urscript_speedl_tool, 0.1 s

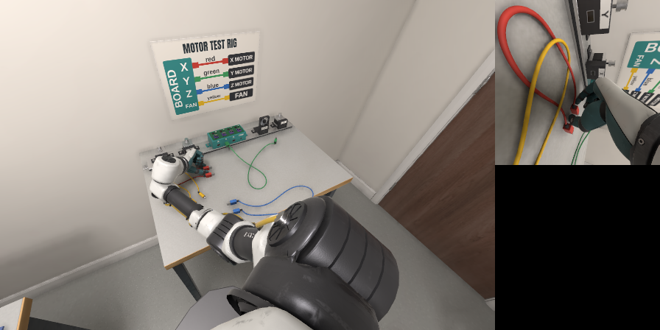R -164 619 580, 66 70 26, -37 0 93, 14, tips 15 26 125, 15 67 125, 7 43 74, -10 40 66, -21 39 59. Base. Head -58 45. Camera 632, 2 72 70, 100 -3 0

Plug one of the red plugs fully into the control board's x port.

speedl(in_tool([0.000, 0.000, 0.000, 0.00, 0.00, 0.00]), a=5)
rq_move(232)
set_thumb([-0.002, 0.056, 0.003])
set_index([0.001, -0.045, 0.000])
set_middle([0.000, 0.000, 0.000])
set_ring([0.000, 0.000, 0.000])
set_little([0.000, 0.000, 0.000])
set_base([0.000, 0.000, 0.00])
set_head([0.00, 0.00])
